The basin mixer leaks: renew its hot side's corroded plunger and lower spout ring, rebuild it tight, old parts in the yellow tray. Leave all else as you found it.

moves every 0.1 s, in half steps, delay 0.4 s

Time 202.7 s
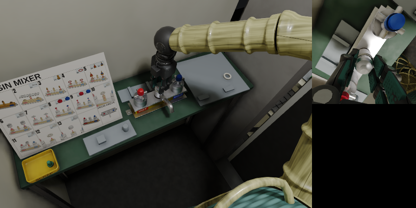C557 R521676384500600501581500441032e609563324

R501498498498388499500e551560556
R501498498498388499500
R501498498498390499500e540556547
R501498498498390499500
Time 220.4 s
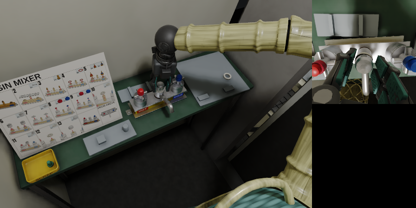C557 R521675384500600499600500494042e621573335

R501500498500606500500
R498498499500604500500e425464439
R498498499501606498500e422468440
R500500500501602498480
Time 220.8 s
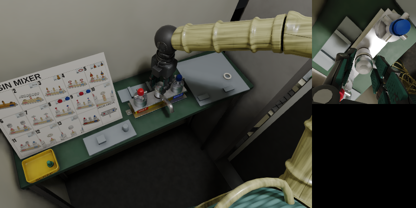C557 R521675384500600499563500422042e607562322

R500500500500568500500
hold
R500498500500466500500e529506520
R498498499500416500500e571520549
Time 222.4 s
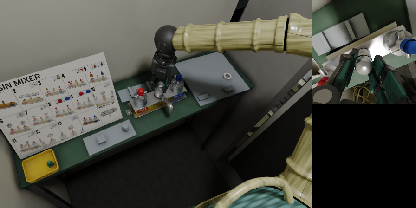C557 R521675385500600501599500484033e620572334

R501498496498390499500
R501500496498390499500e528554539
R501500496500392500500
R503500499500392500500e520550531
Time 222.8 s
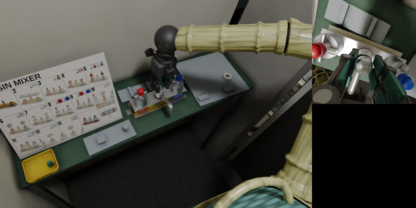C557 R521675385500600500578500562033e629584345

R503498499500390500500
R503500499498390499500e515546529
R503498499500394500500
R502498501500396500500e510542523
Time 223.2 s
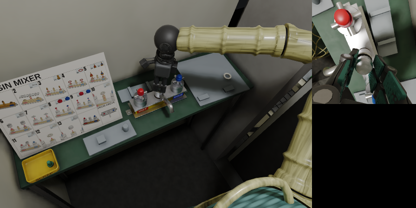C557 R521675384500600500496500600033e636598355

R503496499500394500500
R500496500500396500500e507540522
R500496500500398500500
R500498500500398500500e506536517
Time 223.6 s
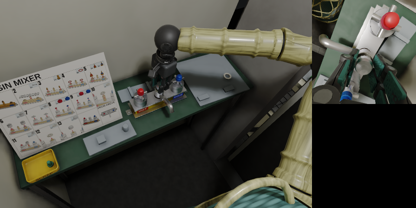C557 R521675384500600500424500565033e639607360

R500496500500398500500
R498496499500396500500e502534516
R498496499500422500500
R500500500500464500500
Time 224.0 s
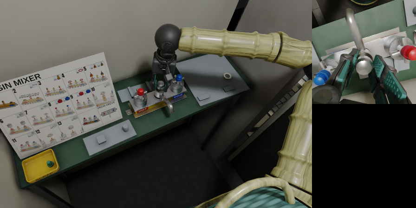C557 R521674384500600500400500501033e640613364

hold
hold
hold
R500492500
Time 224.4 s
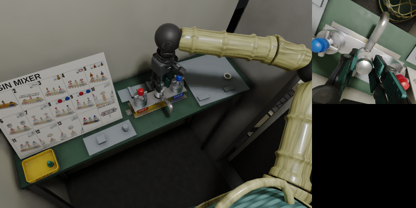C557 R521673385500600500426500433033e640620367

R501482498
R514476490500502500500
R532476484500506500500
R556480476500510500500e554502478
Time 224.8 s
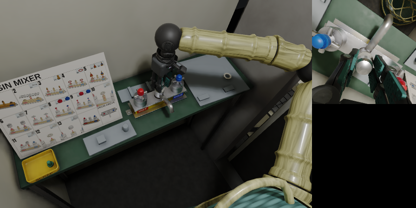C557 R521673384500600500427500432033e640620367

R570488469500510500500e568510473
R565506469500510500500e566514474
R553520473498510499500
R539542481499510497500
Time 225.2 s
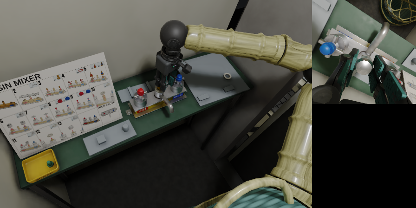C557 R526668382500600500425500434033e644619365

R534558485499510497500
R524566488500510500500e526532499
R515570493500510500500e520534503
R508572495500510500500e510530506
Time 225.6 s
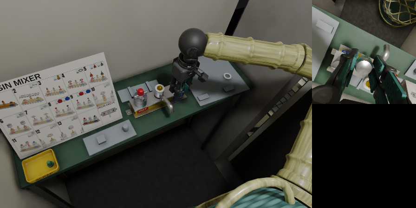C557 R541673376500600500419500441033e660623358

R506570496500510500500
R503562497500508500500
R501552498500508500500
R500538500
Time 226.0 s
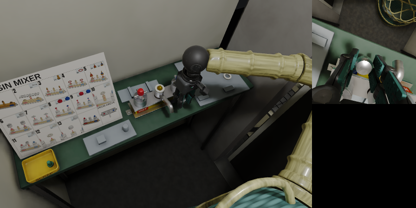C557 R545687374500600500415500447033e663628358

R498520499
R499508497
hold
hold
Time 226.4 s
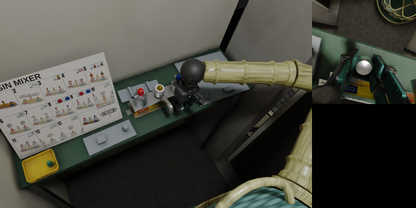C557 R545700374500600500412500453033e664633360

hold
R500502500
hold
hold
R500502500500500500511
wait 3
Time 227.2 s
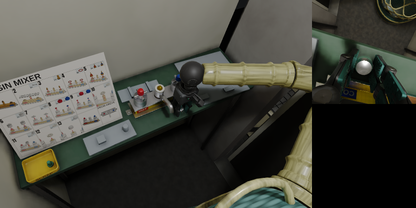C557 R545701373500600500412500452033e664633360

hold
hold
R498484499e502502501
R498462499
